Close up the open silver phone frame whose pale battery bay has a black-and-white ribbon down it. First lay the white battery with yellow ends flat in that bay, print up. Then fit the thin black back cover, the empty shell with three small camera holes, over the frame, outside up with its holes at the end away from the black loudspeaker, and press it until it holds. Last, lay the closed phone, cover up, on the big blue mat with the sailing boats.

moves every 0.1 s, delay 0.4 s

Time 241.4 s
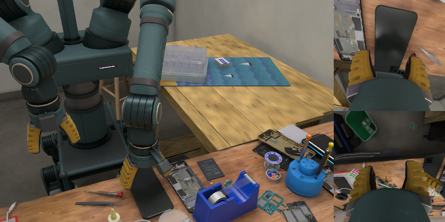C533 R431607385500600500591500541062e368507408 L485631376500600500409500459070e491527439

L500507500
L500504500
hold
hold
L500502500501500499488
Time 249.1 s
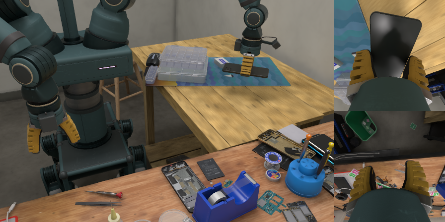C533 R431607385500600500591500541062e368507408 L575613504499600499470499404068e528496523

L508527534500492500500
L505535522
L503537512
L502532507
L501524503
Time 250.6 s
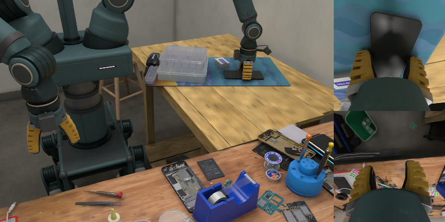C533 R431607384500600500591500541062e368507408 L582636535499600500495500400068e538515535

hold
hold
hold
hold
L500500499
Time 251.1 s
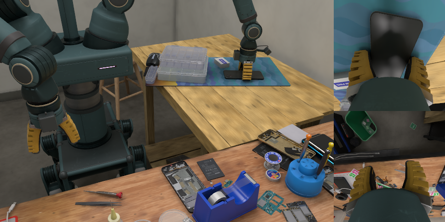C533 R431607385500600500591500541062e368507408 L582636535499600500495500400072e538516535

L500494499
L500485499
L500473500
L499464500
L500456500e483469504
L500454500
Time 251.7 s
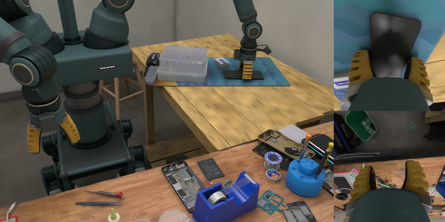C533 R431607385500600500591500541062e368507408 L582634535500600499495499400071e537513536

L500461501
L500473500
L500486499
hold
hold
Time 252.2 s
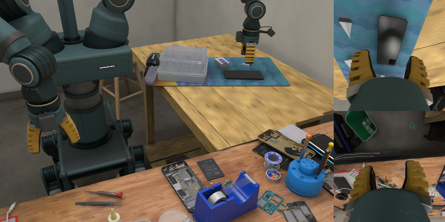C533 R431607385500600500591500541062e368507408 L582614535500600499495499400071e530501536

hold
hold
hold
hold
hold
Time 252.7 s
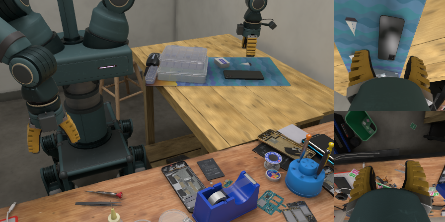C533 R431607385500600500591500541062e368507408 L582609535499600499495499400071e527496536

hold
hold
hold
hold
hold
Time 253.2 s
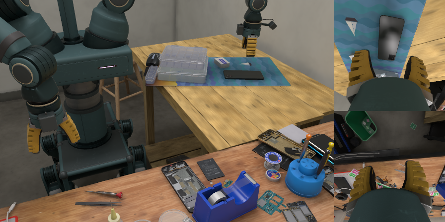C533 R431607385500600500591500541062e368507408 L582609535499600499495499400071e527496536

done
